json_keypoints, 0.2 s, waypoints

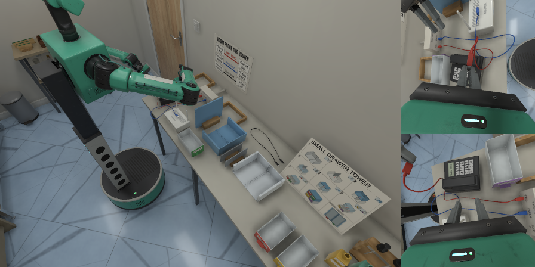R 554 -143 188, -1 52 -86, 97 -19 -13, 34. L 448 31 200, 30 -58 -76, -81 26 -52, 7. Base. Camera -181 -1188 1190, 42 47 -77, 73 -69 -2
{"right": {"points": [555.2, -204.6, 290.7, 527.6, -137.5, 191.3, 580.5, -148.0, 184.4]}, "left": {"points": [412.1, 99.8, 291.4, 437.3, 34.0, 193.3, 459.1, 27.0, 207.3]}, "base": [0.0, 0.0, 0.000]}

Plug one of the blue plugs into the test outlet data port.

{"right": {"points": [533.0, -189.6, 305.5, 501.1, -110.2, 217.1, 547.2, -131.8, 197.8]}, "left": {"points": [423.7, 89.2, 281.5, 455.3, 15.8, 191.4, 468.9, 8.6, 204.2]}, "base": [-0.1, 0.0, 0.000]}
